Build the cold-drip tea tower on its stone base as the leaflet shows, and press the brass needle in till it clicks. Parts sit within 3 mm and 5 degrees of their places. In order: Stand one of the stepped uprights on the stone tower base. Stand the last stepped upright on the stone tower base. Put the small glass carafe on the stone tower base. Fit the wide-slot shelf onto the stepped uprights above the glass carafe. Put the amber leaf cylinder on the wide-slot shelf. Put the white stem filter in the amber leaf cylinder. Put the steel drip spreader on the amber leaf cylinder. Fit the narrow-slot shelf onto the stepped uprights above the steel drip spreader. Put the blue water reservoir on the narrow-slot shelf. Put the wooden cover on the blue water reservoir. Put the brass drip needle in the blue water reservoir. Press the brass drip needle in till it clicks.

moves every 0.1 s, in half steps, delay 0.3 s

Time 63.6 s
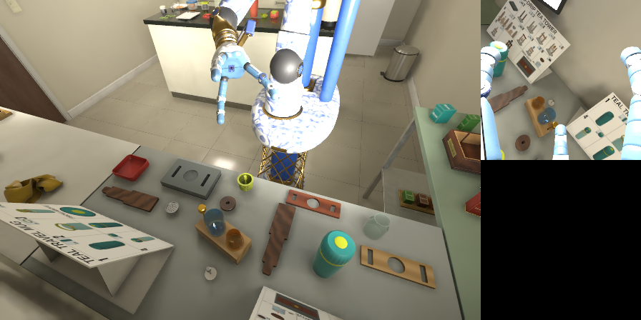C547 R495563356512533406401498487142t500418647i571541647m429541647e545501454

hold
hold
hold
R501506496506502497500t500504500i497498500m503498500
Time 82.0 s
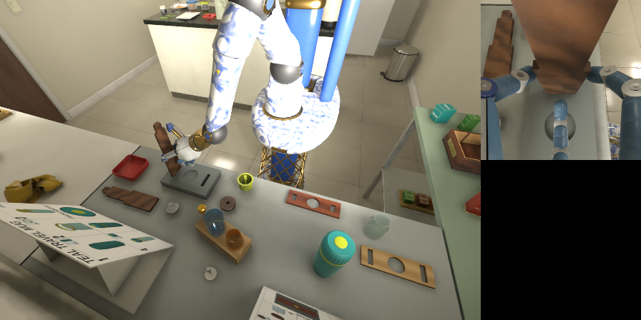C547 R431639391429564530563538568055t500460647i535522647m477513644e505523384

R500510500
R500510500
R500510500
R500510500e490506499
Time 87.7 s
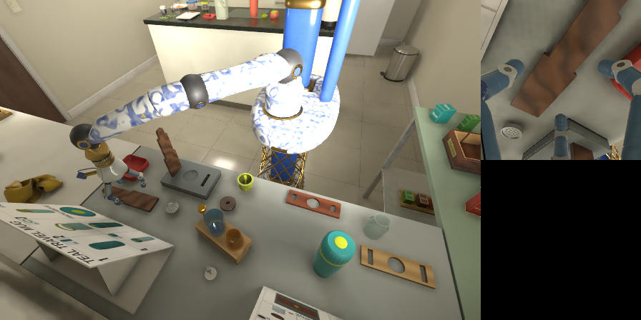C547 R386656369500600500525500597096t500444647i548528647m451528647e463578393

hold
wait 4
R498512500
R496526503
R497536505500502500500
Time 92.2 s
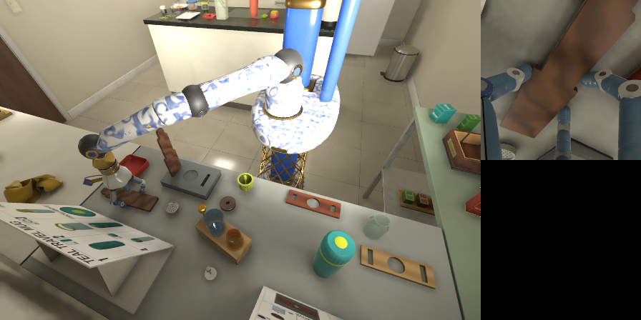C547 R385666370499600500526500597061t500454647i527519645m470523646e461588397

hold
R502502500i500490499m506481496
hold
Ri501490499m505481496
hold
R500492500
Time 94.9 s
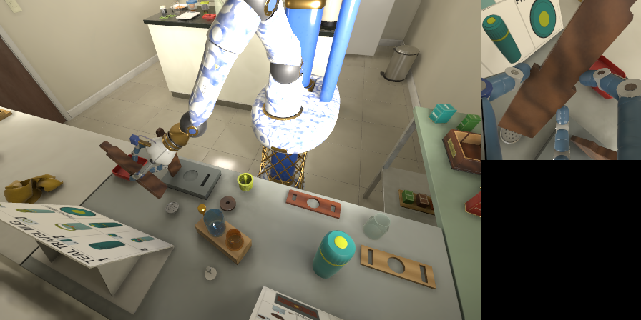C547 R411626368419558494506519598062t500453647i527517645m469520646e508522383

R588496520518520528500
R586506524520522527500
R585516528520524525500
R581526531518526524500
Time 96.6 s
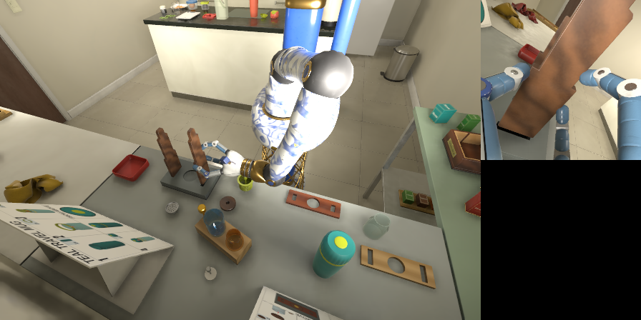C547 R460631382408500540540491591062t500452647i528517645m469520646e541554356

R500510500
R500510502
R500510500
R500510500
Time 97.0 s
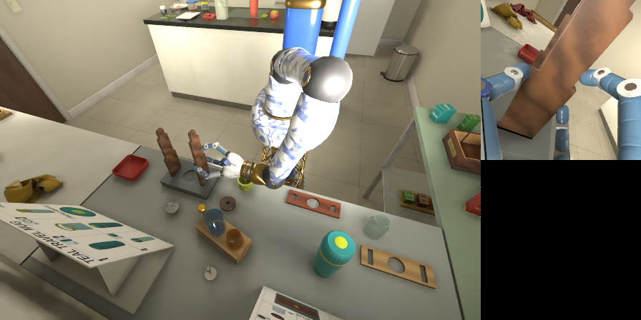C547 R460633382409498541541492591062t500452647i528517645m469520646e541556355

R500510500
R500510500
R500510500
R500510500
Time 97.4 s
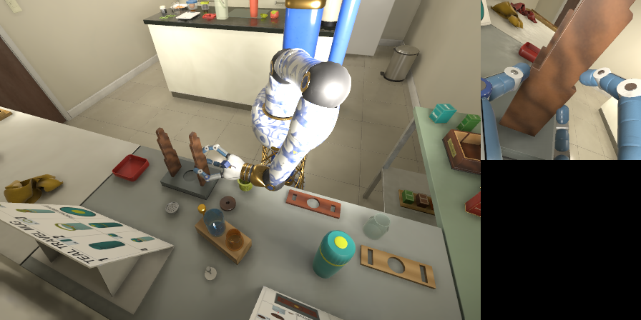C547 R460635382409498541541492591062t500452647i528517645m469520646e541558354

R500510500
R500510502
R500510502
R500508500
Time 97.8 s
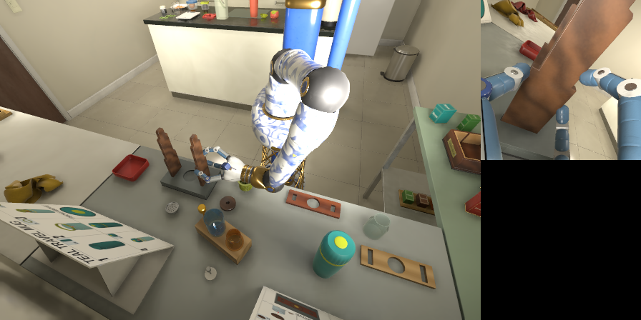C547 R460638382409498541541492591062t500452647i528517645m469520646e540561353

R500510500
R500498500
hold
hold
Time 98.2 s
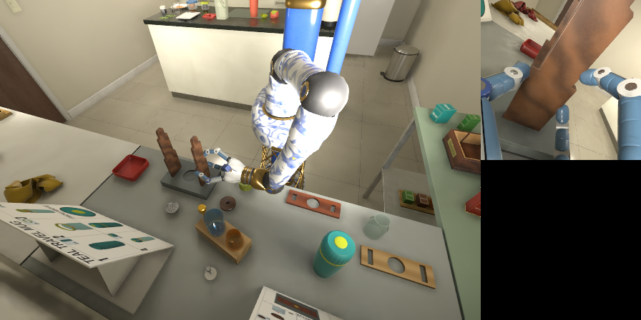C547 R460639382409498541541493591062t500452647i529517645m470520646e540563353

hold
hold
hold
Rt500512498i500496499m503493498
Rt500501500i500499500m500499500
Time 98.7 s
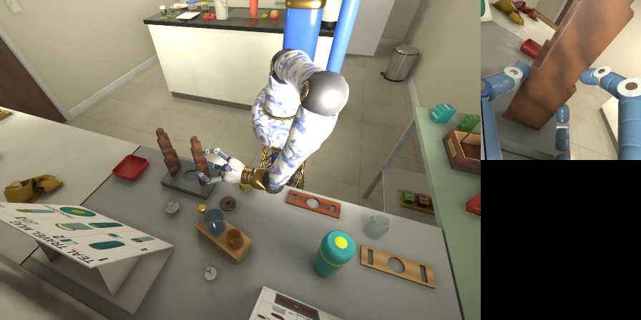C547 R460639382409498541541492591063t500451647i529517645m471521646e540562353

Rt500499500i501500500m499500500
R498500500t500499500i502500500m498500500
Rt500499500i503501500m498501500
R500500500t500498500i504501500m497501500
Rt500493500i513507501m488505500
Rt500487500i519510501m481508501
Rt500491500i515509501m484506501
Rt500497500m491503500
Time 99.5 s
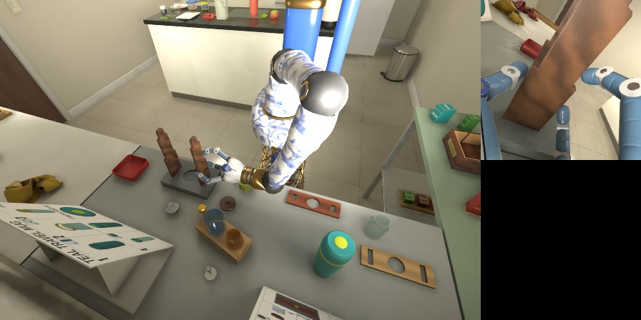C547 R460639382409498541541492591068t500449647i531518645m469522646e540562353

Rt500503500i503502500
Rt500504500
Rt500504500
hold
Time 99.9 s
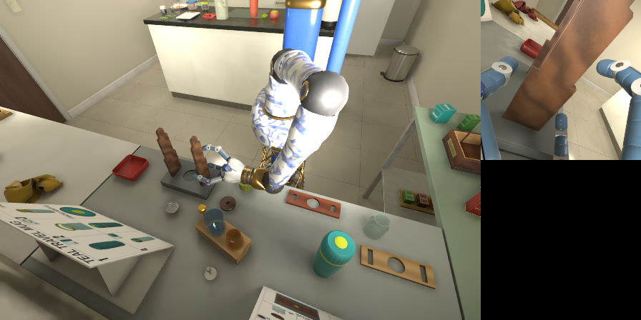C547 R460639382409498541541492591099t500438647i547527647m452528647e540562353

hold
R521500491
R540498484498500500500
R544488484491500495500
R536472487484500490500
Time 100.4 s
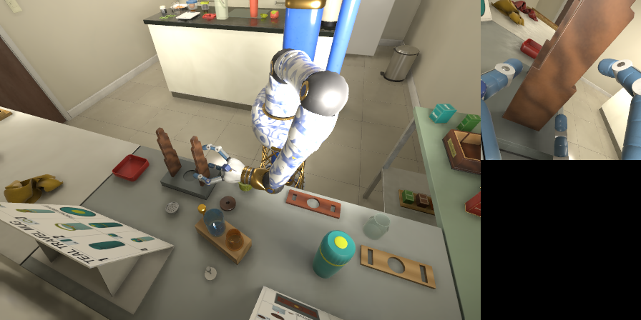C547 R460639382409498541541492591097t500443647i549528647m451529647e540562353

R526446496476500485500
R517422504469500482500
R509406509467502481500
R507400509467504482500
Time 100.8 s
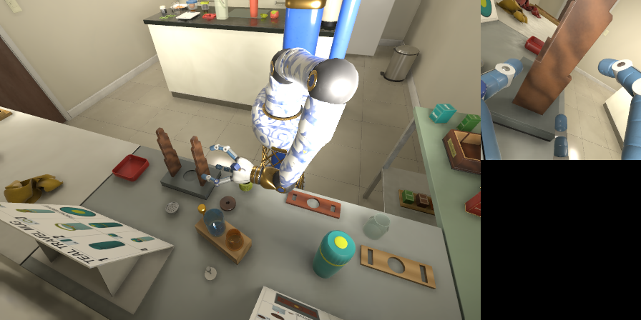C547 R468637378409504540540497591097t500443647i549528647m451529647e544555356

R505400509467506482500
R506400511467506482500
R508402511467506482500
R509406509469508482500
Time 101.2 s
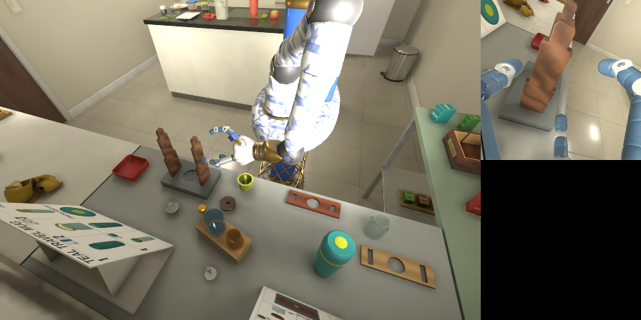C547 R471621379410524537541511591097t500443647i549528647m451529647e542524375

R511414506469508482500
R513422506469510482500
R515430504469510482500
R518438501469512482500
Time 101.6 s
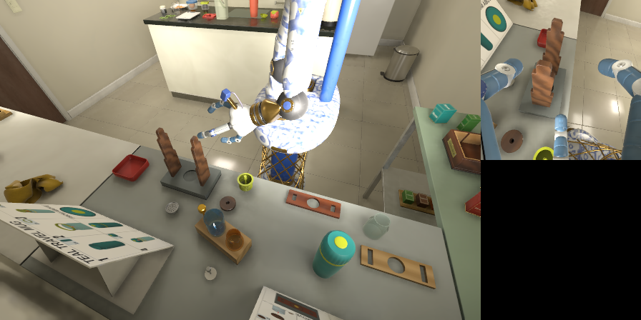C547 R473599382418548531548529583097t500443647i549528647m451529647e537503408

R524450499469512482500
R526460496471512482500
R531472493471514482500
R535482491469516482500
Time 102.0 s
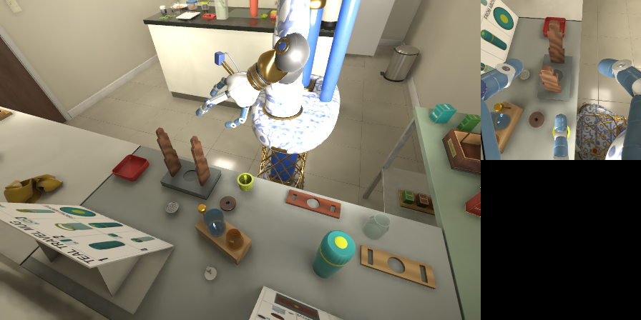C547 R477584383428566523559540570097t500443647i549528647m451529647e534498435

R539494488469516480500
R543502488471516480500
R546510485473516480500
R550518481473518480500
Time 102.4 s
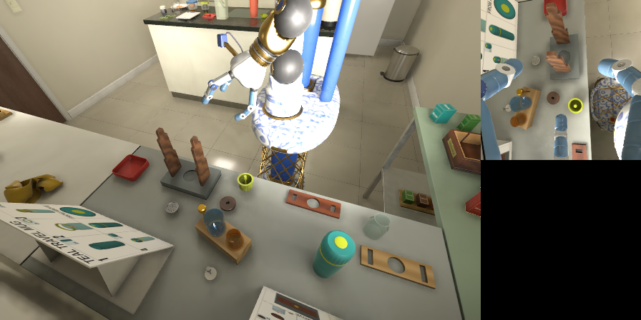C547 R485578381439578513571546554097t500443647i549528647m451529647e532499448

R550526481473518480500
R554530480473518478500
R558536480475520477500
R561540477477520477500
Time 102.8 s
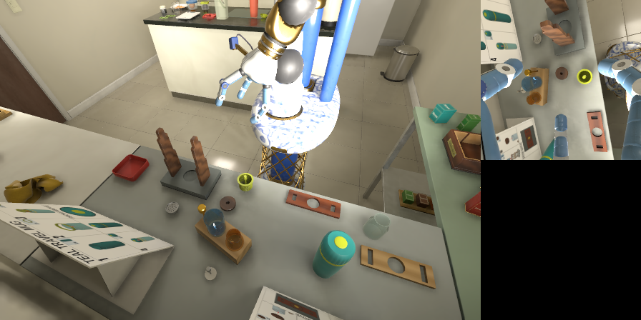C547 R495581377452588501583545534097t500443647i549528647m451529647e532500453

R565542474477520477500
R567544472476520475500
R569544472478520475500
R571544472478522475500
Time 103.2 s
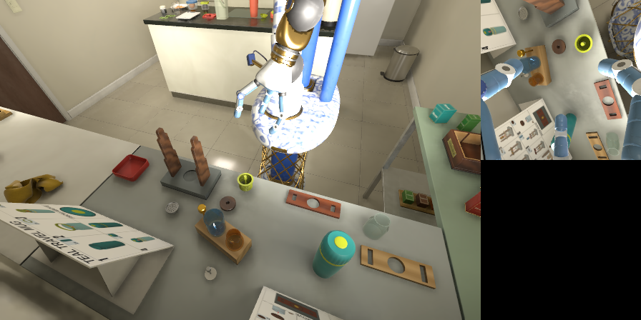C547 R506588373463592491591538515097t500443647i549528647m451529647e532500454

R572542469480522475500
R574540469480522473500
R574536469482522472500
R575532471484522472500
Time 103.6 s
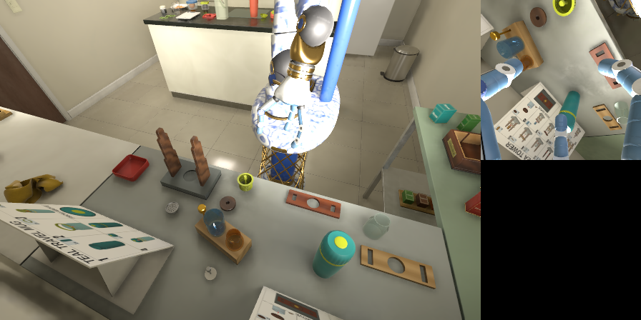C547 R523598366477595479597521491097t500443647i549528647m451529647e533500450

R576530469486522472500
R576528469488522471500
R574526469488524469500
R572522469490524469500
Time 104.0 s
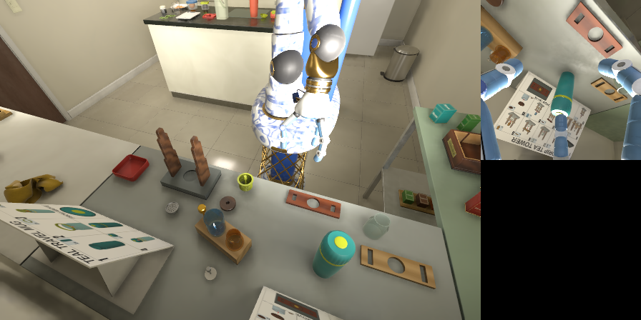C547 R539606358490594468596501472097t500443647i549528647m451529647e535499442

R570520470491524469500
R569520472491524469500
R563518475494522471500
R561516475496522470500
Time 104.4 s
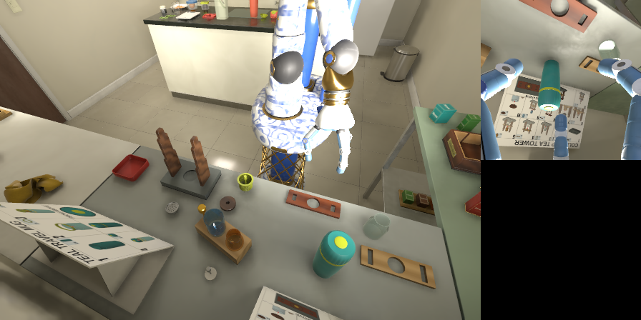C547 R555612351502592461587479456097t500443647i549528647m451529647e538498432

R557516476496524470500
R553516478498524470500
R548514481498524470500
R540512480500524470500
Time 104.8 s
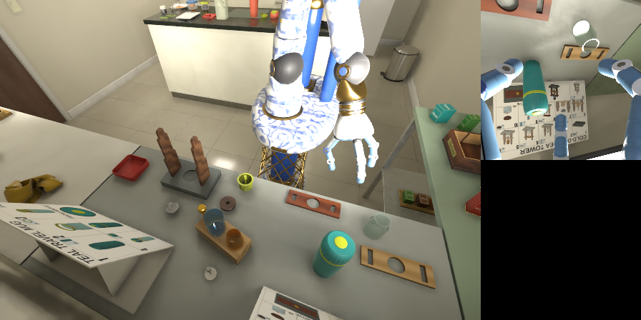C547 R569615344514588455571459442097t500443647i549528647m451529647e540499423

R532512483502524469500e516508471
R526512486502524469500
R525512488504522469500
R520512487506522469500
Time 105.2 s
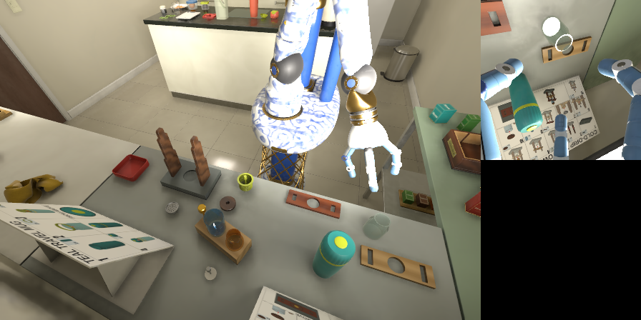C547 R579618340522584450551447433097t500443647i549528647m451529647e546501416

R515514490506522471500
R511514492506524471500
R507514493508524471500
R505516493510522470500
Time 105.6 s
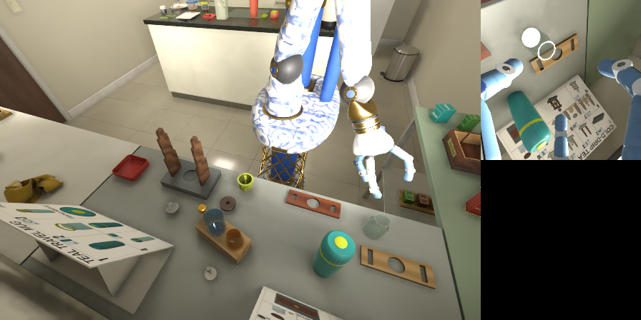C547 R585620336532578447522439424097t500443647i549528647m451529647e548503409

R503518492510522468500
R501520494510520470500
R501522494510520470500
R501526492510520470500
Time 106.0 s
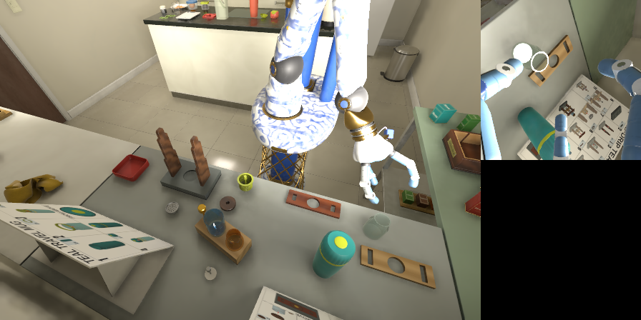C547 R587624334539574445494442419097t500443647i549528647m451529647e547505403

R503530490510518472500
R503532490511516476500
R505532489508512485500
R507530491505506491500
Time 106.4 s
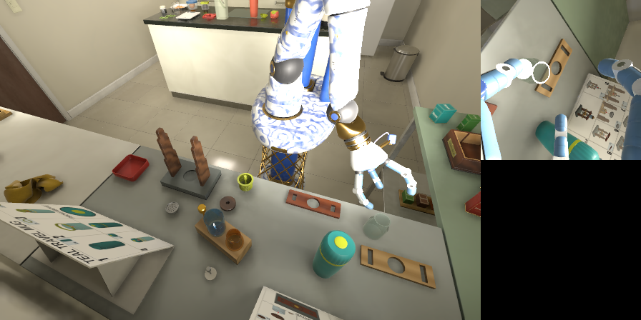C547 R588628332546568443469452418097t500443647i549528647m451529647e546510393

R505518495501502496500
hold
hold
R500500500
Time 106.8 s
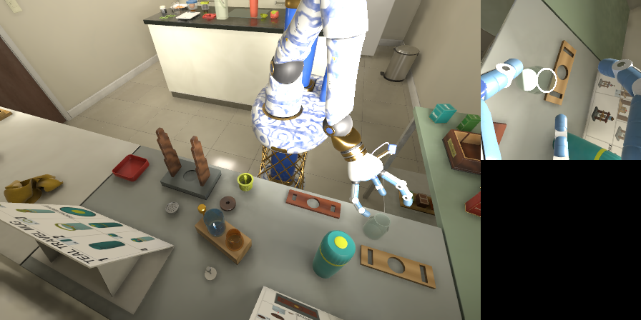C547 R589635330549566443456462419097t500443647i549528647m451529647e545516384

hold
R501508494t500505500i495497500m505497500
R504520485t500510500i490495500m510494500
R507534481t500511500i490494500m510494500
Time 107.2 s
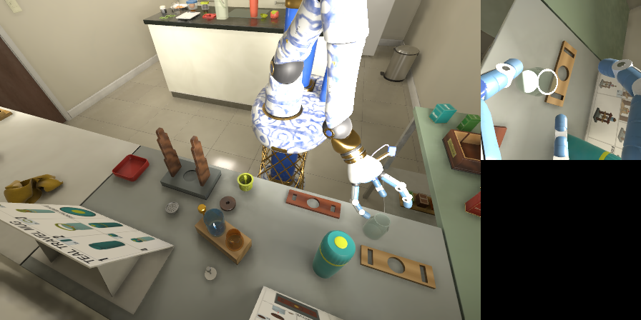C547 R590636330549565442455462419097t500443647i549528647m451529647e545517383

R509540478t500508500i490494500m510494500
R511540480t500509500i491495500m509494500
R510536484t500504500i496498500m504497500
R508526489t500505500i496498500m504498500
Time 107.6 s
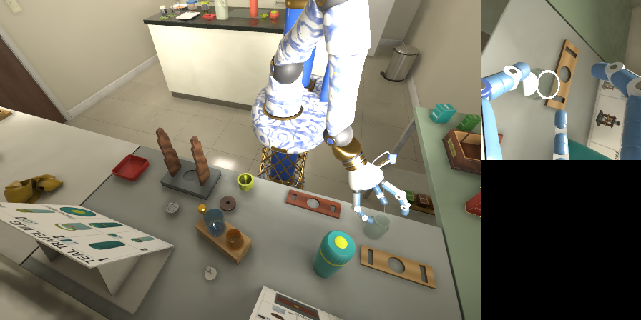C547 R591642326549565443455462419077t500453647i540523647m460523647e546521378

R503512495t500502500i498499500m502499500
Rt500510498i488493497m512493497
Rt500503500i499499500m501499500
Rt500509498i491495497m509495497
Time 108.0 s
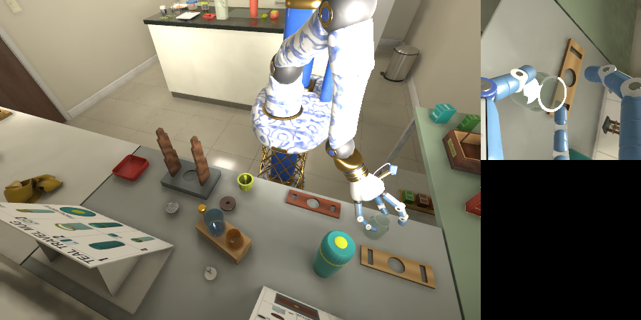C547 R593648323549565443455462419063t500459647i534520647m466519647e549528372

Rt500502501i499499501m501500501
Rt500508501i493496501m507496501
Rt500500501i501501501m500500501
Rt500503499i497498499m504497499
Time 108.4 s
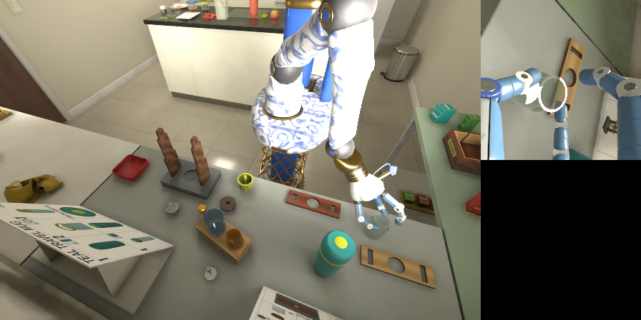C547 R593648323549565442455462419048t500467646i527515645m473516645e549528372

Rt500502498i497499498m504496497
Rt500507498i494496498m508494497
Ri495497499
Rm506494498
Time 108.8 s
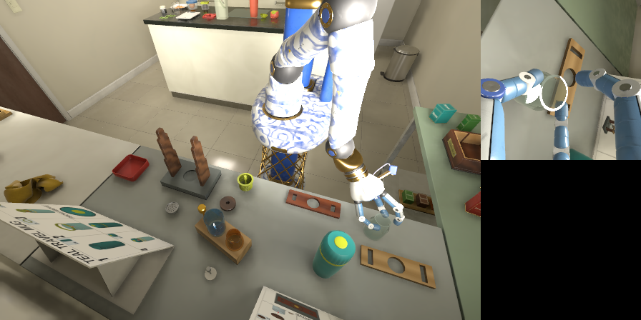C547 R593648323549565442455462419044t500468647i524514646m474516646e549528372

hold
R500488500m505493498
R500470500
R494450503
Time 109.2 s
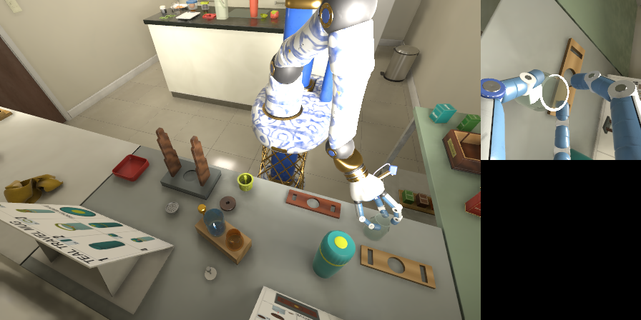C547 R593648323549565442455462419038t500469646i519511644m476516646e549528372

R487432506498496498500
R477416509498494498500m504492498e465438566
R468404515498494498500
R460398520495494497500
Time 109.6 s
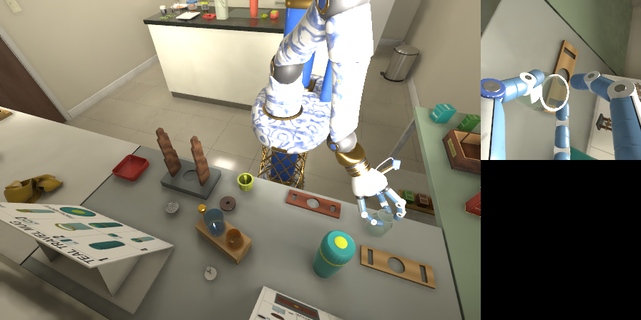C547 R592641323549565442455462419038t500469646i519511644m476516646e547523376

R454398521495494497500
R451400523498494498500
R447402524498494498500
R443406526498494498500
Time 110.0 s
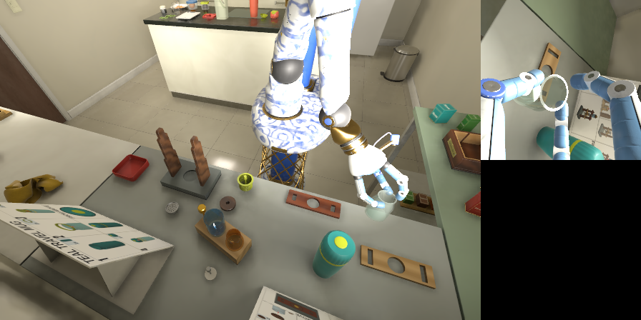C547 R585620327553562442458460418038t500469647i519511644m475515646e538510393

R438410529
R434416532500496498500
R426422537498496498500
R419434540
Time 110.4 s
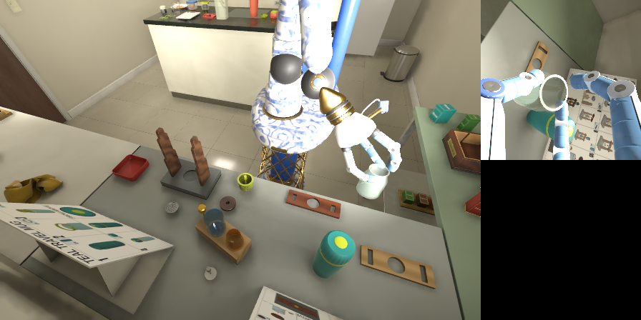C547 R573599332555560442460459418038t500469647i519511644m475515646e534500418

R412450545
R406468548502502500500
R402488550502504500500
R402506552502504502500
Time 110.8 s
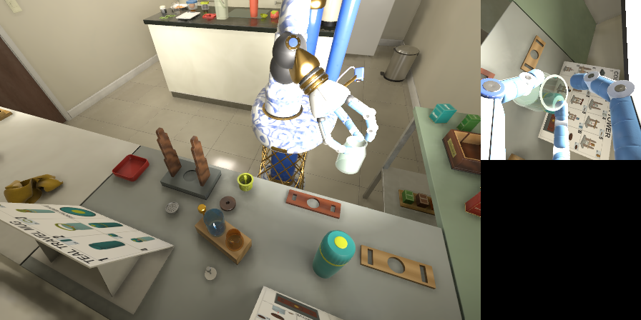C547 R557583341556559442460457419039t500469647i519511644m475515646e540498438

R402520552502506502500
R402530552504508501500
R404538552504510501500
R407540554504512501500
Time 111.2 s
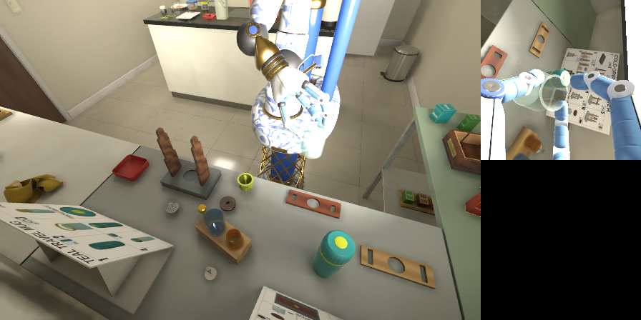C547 R536581352554559440458458420039t500469647i519511644m475515646e542499444

R407538554504512501500
R407534554504514501500
R405528554505516503500
R403514558505518503500
